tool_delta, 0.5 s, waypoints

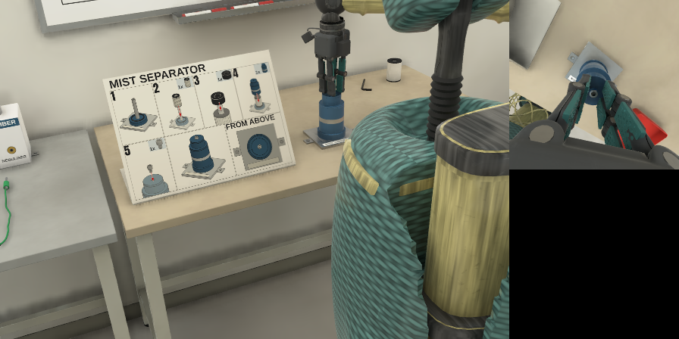R 171 549 1410, 0 100 1, 75 0 66, 22. Base. Camera 700, -3 49 87, 100 6 0

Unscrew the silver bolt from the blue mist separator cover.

R500500501499500602500 B500500500
